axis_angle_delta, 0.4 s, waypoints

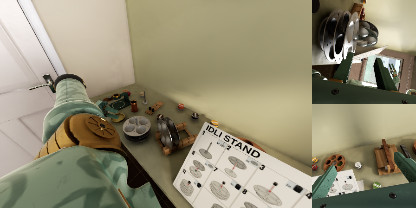R 440 -296 455, 85 18 -50, 22 -98 1, 110. L 180 608 136, 69 -71 -13, 5 -14 99, 40. Base. Head 59 34. Camera 134 76 536, 43 70 -56, 85 -52 0

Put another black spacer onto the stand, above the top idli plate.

right position: 0.0 0.0 0.0
left position: 5.6 2.3 2.6; rotation: 0.75 -0.12 -0.65 25.3
base: 0.0 0.0 0.0
head: -0.1 0.0
